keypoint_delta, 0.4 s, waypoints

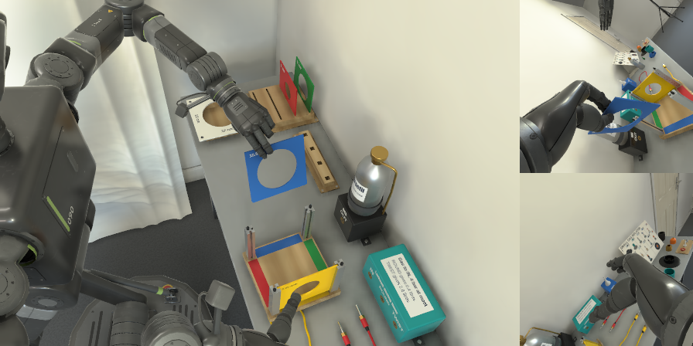R 91 659 209, 64 48 60, 69 -1 -73, 96, tips 15 -12 123, 21 106 124, 4 106 125, -13 107 122, -28 104 102. L 9 811 662, 54 81 -24, -35 47 81, 0, tips 16 -38 124, 24 -52 125, 7 -53 125, -10 -42 56, -22 -42 51. Base. Camera 1130, 0 80 59, 100 0 0

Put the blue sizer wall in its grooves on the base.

R500500499501501500501501500 L495514445500501497499501497t502486495i498506498m499508496r500500500l500500500 B500500500
